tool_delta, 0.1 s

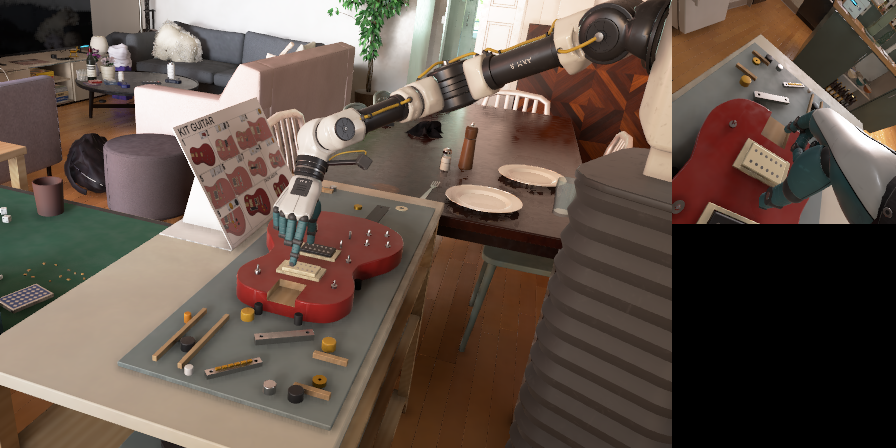R -24 499 1022, 1 100 0, -31 0 -95, 63, tips 15 -5 125, 18 100 126, 5 47 94, -10 40 66, -21 39 60. Base. Camera 604, 3 40 92, 100 -9 0

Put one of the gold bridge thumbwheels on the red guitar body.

R500500500500500500508t500492498i498505498m501496481r500500499l501500499 B500500500
